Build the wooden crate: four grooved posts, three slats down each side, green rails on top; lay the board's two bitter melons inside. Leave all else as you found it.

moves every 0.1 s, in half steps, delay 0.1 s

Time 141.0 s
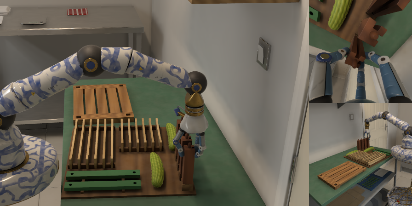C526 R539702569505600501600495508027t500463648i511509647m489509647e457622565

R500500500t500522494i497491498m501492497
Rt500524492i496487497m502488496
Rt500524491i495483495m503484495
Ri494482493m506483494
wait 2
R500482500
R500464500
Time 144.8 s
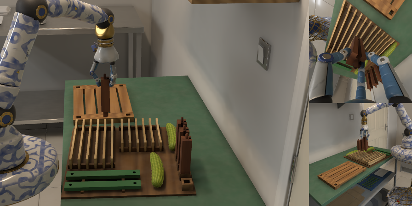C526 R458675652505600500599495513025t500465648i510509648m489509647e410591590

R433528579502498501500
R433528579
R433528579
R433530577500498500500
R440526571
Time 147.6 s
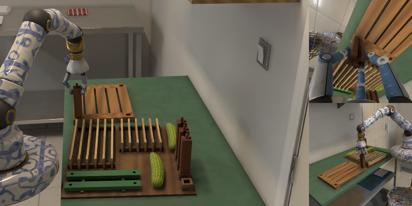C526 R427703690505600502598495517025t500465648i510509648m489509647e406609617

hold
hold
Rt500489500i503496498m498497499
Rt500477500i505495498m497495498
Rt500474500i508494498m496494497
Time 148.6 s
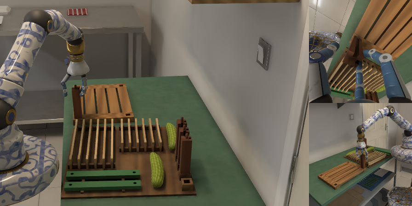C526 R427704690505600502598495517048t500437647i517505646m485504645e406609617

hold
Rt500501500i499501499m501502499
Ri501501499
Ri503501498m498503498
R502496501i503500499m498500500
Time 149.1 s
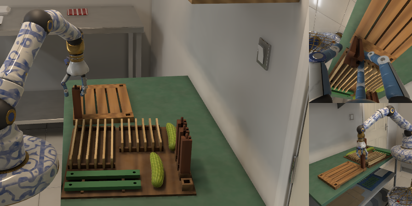C526 R427704690505600502598495517040t500443648i511507646m489508646e406609617

R508478501i501500501
R514460502i500499501m500499501
R510448501
R508448496
R512456487t500501499
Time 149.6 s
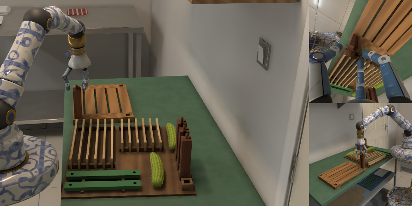C526 R429694690505600502598495517040t500443648i512507646m488507646e406606615

R523468480
R535482469
R544492460500502500500
R557496445
R569494434500502500500
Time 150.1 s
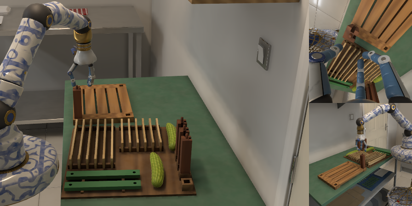C526 R440689681505600502598495516040t500444647i512507646m488507646e409601607

R577494430
R580494427498502499500
R580494427498502499500
R581494425
R581494425500502500500
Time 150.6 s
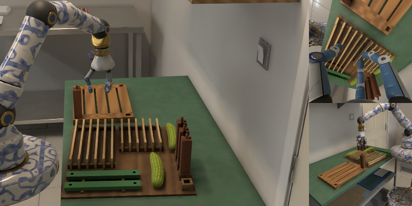C526 R461688661505600502599494515040t500444647i512507646m488507646e416596597

R578494426
R580494427498504499500
R580494427
R580496427
R578494426500502500500
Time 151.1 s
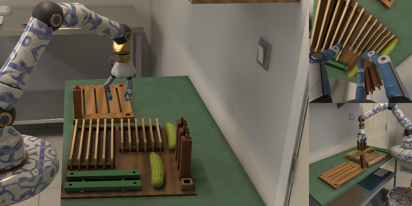C526 R482686641505600502599494513040t500444647i512507646m488507646e423596589

R578494426
R580494427499502497500
R580496427499502497500
R580496427
R580496427500502500500
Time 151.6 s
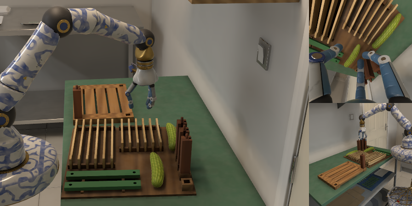C526 R501685623506600501599494511040t500444647i512507646m488507646e430598584

R581496425
R578496426501502498500
R578494426499504497500
R577494428
R577496430
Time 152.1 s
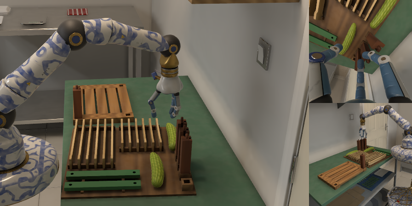C526 R524684601506600501599494509040t500444647i512507646m488507646e445608576

R571496436501502498500
R559498445
R545502458
R536508465
R524520478
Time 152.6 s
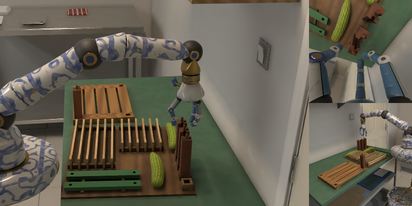C526 R539684588506600501599494508040t500444647i512507646m488507646e456621571

R514528488
R506520495
hold
hold
hold
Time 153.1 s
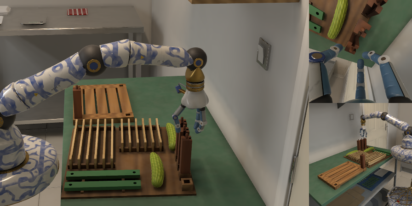C526 R541688586507600501599493508040t500444647i512507646m488507646e457624571

hold
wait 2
R497516495500502500500
R496534492501502498500
R498542493
R497540495
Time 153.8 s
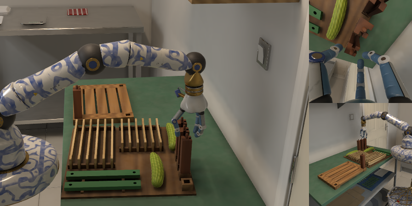C526 R540693585507600501599493507040t500444647i512507646m488507646e456623570

R497538497
R494530498
R490522499
R487514500
R492506499
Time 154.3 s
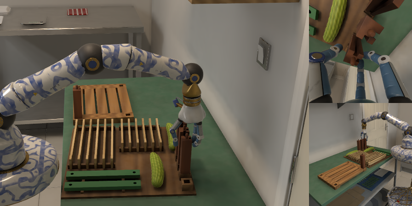C526 R538701585507600501599493507040t500444647i512507646m488507646e456622570

hold
hold
Rt500521500i498499500m501499500
hold
Rt500520499
Rt500512499m501499500
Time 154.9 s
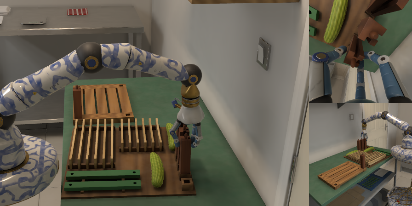C526 R538701584507600501599492507028t500460647i511507647m489507647e456621570

Rt500517498i498497500m502497500
Rt500520496i498494499m503494499
Rt500522494i497491498m503490498
Rt500524492i496486496m504486496
Rt500524491i495483494m505483494
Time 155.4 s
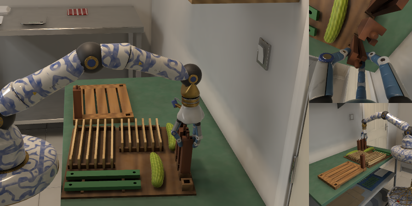C526 R538701584507600501599493507026t500466648i511510648m489510648e456621570

R500502500i495483493m505483493
hold
hold
R500484500
R500466500
R500454500
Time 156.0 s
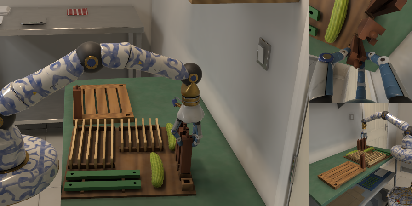C526 R538698584507600501599493507026t500465648i511509648m490509648e455620570

R496448499
R490434499
R484420497
R480408496
R478400495
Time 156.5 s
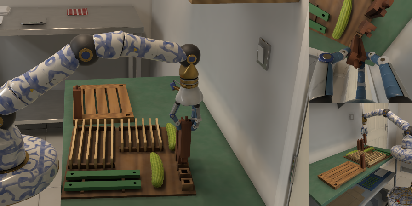C526 R535679584508600501599492507026t500465648i511509648m490509648e450613569

R475398498
R471400505499496502500
R466412523499486502500
R458422539499478502500
R452448560499468502500
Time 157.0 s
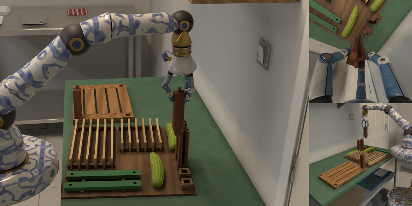C526 R526655588508600501598492516026t500465648i511509648m490509648e444605570

R447474575497460503500
R450500585499456504500
R454518586499456502500
R456528587499456502500
R455530589499456502500
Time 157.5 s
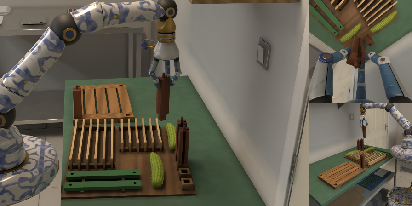C526 R514655610505600502585494553026t500465648i511509648m490509648e436601576

R456534587501456503500
R456534585501456503500
R456532585501456503500
R456534587501456503500
R458534585502456501500
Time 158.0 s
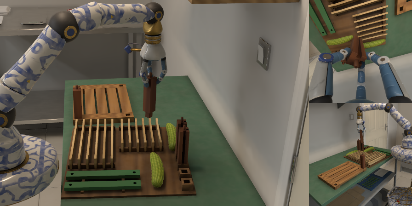C526 R502664634502600503556496583026t500465648i511509647m490509648e435602584

R458534585502456501500
R456532587502456501500
R456534587502456501500
R456534587502454501500
R458534585503456499500
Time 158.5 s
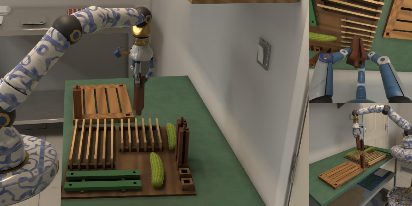C526 R490674657500600505518495598026t500465648i511509647m490509648e435608595

R459532582503458499500
R461530578504460501500
R467526565504468501500
R477520547503476499500
R486510525503486499500
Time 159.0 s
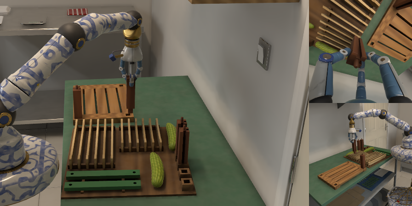C526 R481681676499600506485494599026t500465648i511509647m490509648e435618606

R495502509
hold
hold
hold
B500506499
B500515498
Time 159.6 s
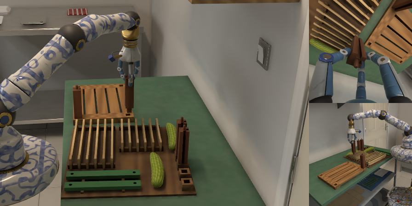C526 R481682677499600507483493598026t500465648i511509647m490509648e435618607

B500526498
B500533498
B500537496
B500537496
B500535497
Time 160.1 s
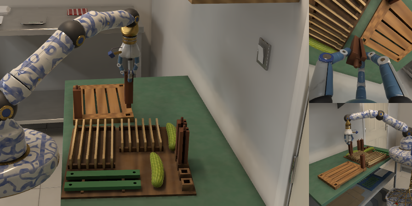C526 R479682691499600507484493599026t500465648i511509647m490509648e433618623

B500528498
B500519498
hold
hold
hold
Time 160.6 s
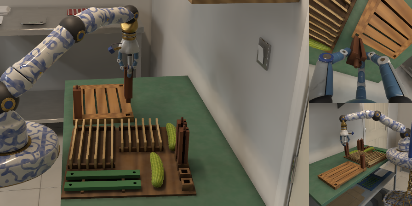C526 R478682701499600507485493599026t500465648i511509647m490509648e432618631

hold
hold
hold
hold
hold
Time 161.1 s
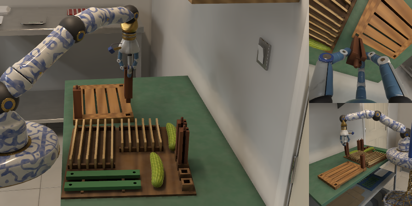C526 R478682701499600507485493599026t500465648i511509647m490509648e432618631

R500514500
R500528500
R500540500
R499544497
R499540497
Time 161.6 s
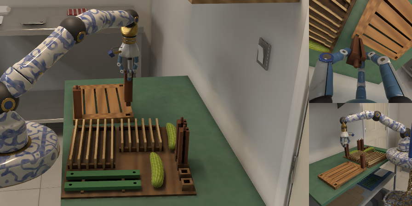C526 R478689701499600507485493599026t500465648i511509647m490509648e433619631

R500528500
R500516500
hold
hold
hold
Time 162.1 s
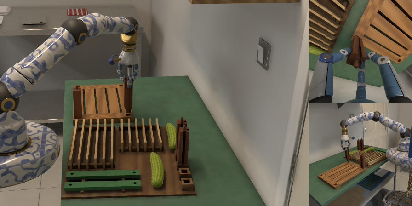C526 R478694701499600507485493599026t500465648i511509647m490509648e433620631

hold
hold
R499498502
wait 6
R496508499
R494516498501498498500
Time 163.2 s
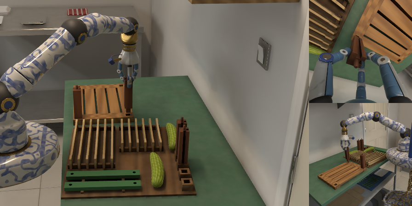C526 R478694701499600507485493599026t500465648i511509647m490509648e433620631

R496516499
R498512499
R498510499
R498512499
R500516500
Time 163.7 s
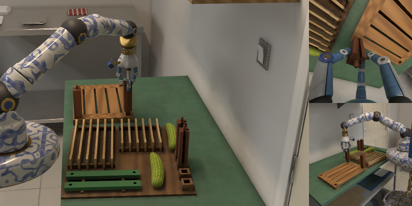C526 R478698701500600507484493598026t500465648i511509647m490509647e433620631

R500520500
R500522500
R499518497
R500510500
R500502500
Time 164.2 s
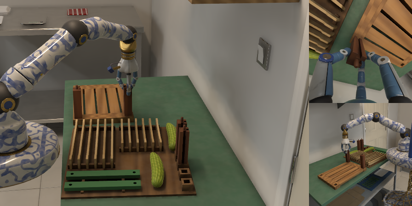C526 R478704701500600507484493598026t500465648i510509647m490509647e434622631

hold
hold
Rt500479500i502496498m497495498
Rt500476501i504493498m495493498
Rt500474500i505493498m494493498
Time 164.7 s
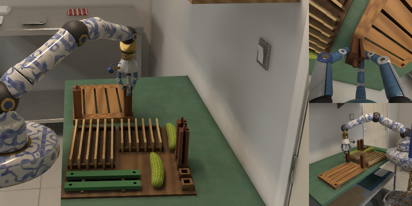C526 R477704701500600507484493598034t500451649i511506646m488506646e434622632

Rt500480498i505496499
Rt500496499i502498500m498498500
Rt500504499i499501501m502501501
Rt500508500i496504502m506504502
hold
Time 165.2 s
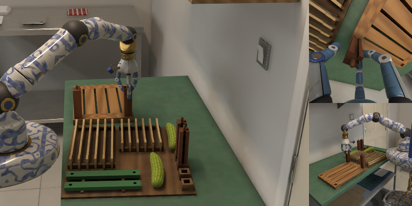C526 R478704701499600507484493598044t500441647i514506647m486506647e434622631

Ri495502500m505502500
Ri498499499m501500499
Ri500499499m499499499
hold
R500496500i502499500
R498478506i501499500m499499500
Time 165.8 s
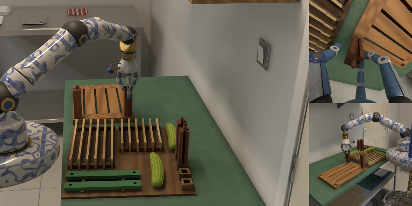C526 R478704701500600507484493598040t500443647i511507646m489507647e434622631

R498458512
R499442510
R501436503500502500500
R509436486498508499500t500501500
R517444472498514499500
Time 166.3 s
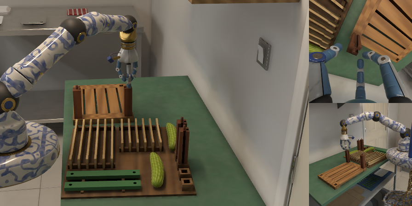C526 R478691702500600507485493599040t500443647i512507647m489507647e432620632

R526460458500518500500t500501499
R534478446499524502500
R542490434497532501500
R548498421497538501500
R553498412498540499500
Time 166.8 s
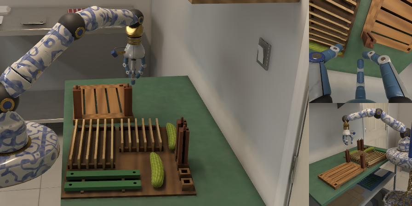C526 R488683686501600506512494599039t500444646i512507647m488507647e433612622

R557498407498542499500
R557498407498544499500
R557500407498544499500
R554498408500542500500
R557498407500542500500
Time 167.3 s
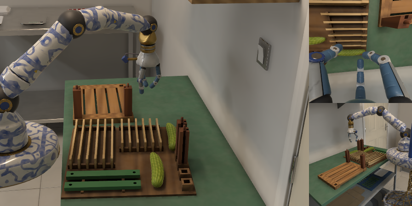C526 R503683661503600505550494587039t500444646i512507647m488507647e436608611

R557500405498544499500
R556500409498544499500
R556498409499544497500
R557498407501544498500
R557500405501544498500
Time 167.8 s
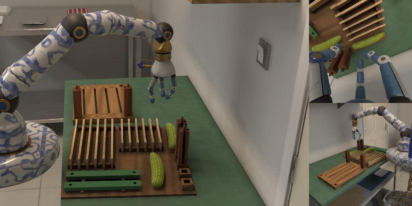C526 R518683636506600503580494559039t500444646i512507647m488507647e441609603

R557500407501542498500
R556500409501542498500
R554498410501542496500
R549500419501538496500
R543500432501532498500
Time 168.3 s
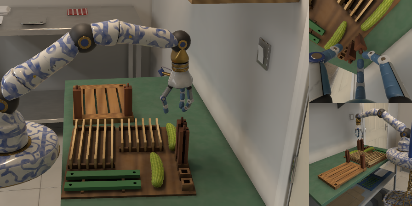C526 R533683611508600502597492524039t500444646i512507647m488507647e448616595

R535504444499526497500
R527510456501520498500
R517520474501514498500
R509528484
R504520493498502499500
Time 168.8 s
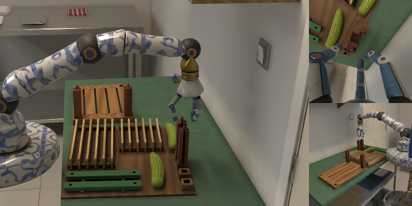C526 R539687601509600501599491508039t500444646i512507647m488507647e453622592

hold
hold
hold
hold
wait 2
R499518497503502499500
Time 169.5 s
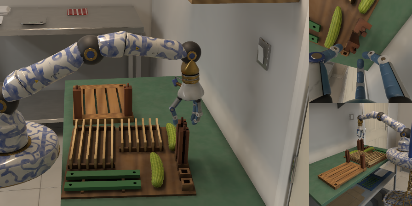C526 R539688601509600500599491508039t500444646i512507647m488507647e453623592

R499536496
R499542496
R499542497
R496536499
R492530498
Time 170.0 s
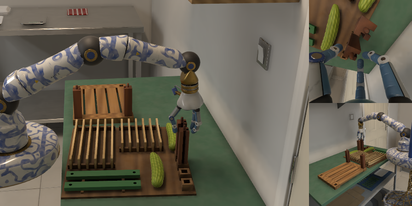C526 R539697600509600501599490507039t500444646i512507647m488507647e453623591

R490522499
R489514501
R494506500
hold
hold
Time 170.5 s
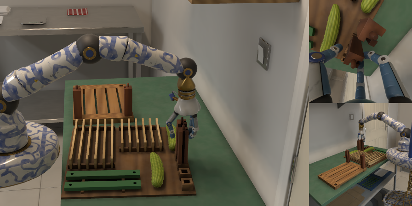C526 R537702600510600501599490507039t500444646i512507647m488507647e452622591

Rt500520500i498499500m501499500
hold
Rt500519500
Rt500513500
Rt500518498i499498499m502498499
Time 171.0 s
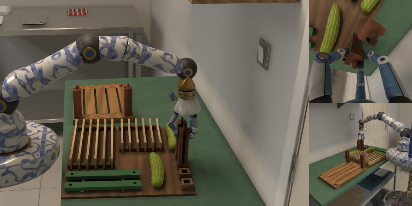C526 R537701600510600501599490507027t500462648i511508647m489508647e452622591

Rt500520496i499496498m503495498
R500500500t500523494i498492498m504492497
Rt500524492i497487497m504486496
Rt500523491i496484495m505483494
Rt500522491i493482493m507482492
hold
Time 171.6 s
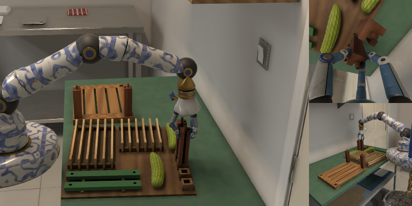C526 R537701600509600501599491507026t500466648i511510648m489511648e452622591

hold
R500482500
R500464500
R498454499
R496450499
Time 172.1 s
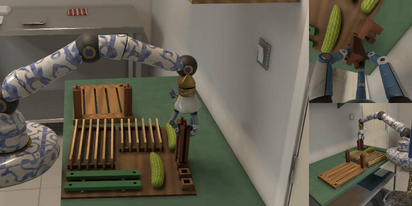C526 R537697600510600501599490507026t500465648i510509648m490509647e451620591

R490436499
R484420499
R478406497
R476400497
R475400500
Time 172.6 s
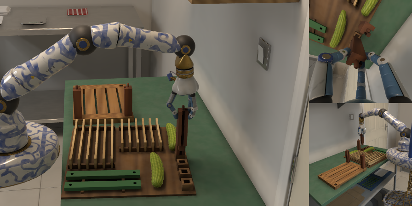C526 R533677600510599501599490507025t500465648i510509647m490509647e445611590

R468400507
R460408519
R452418533
R442440551
R433464567499498502500
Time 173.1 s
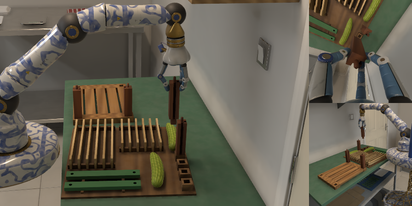C526 R524654603510599501599490507025t500465648i510509647m490509647e438604591

R432490575
R435508578500498500500
R438520577
R435524578499498502500
R437524579
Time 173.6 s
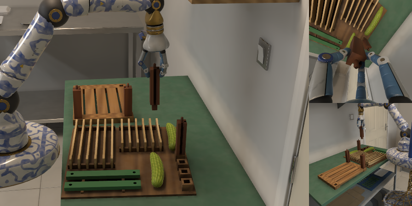C526 R505653625510599501599489508025t500465648i510509647m490509647e421592598

R439526581
R440524577502498501500
R440526577
R440524577500498500500
R440526577
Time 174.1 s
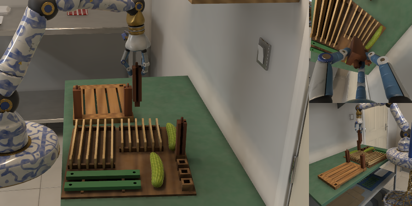C526 R489660646510599501599490509025t500465648i510509647m490509647e414590603

R438526577
R438526577501498503500
R437526579
R439526579500498500500
R440524577
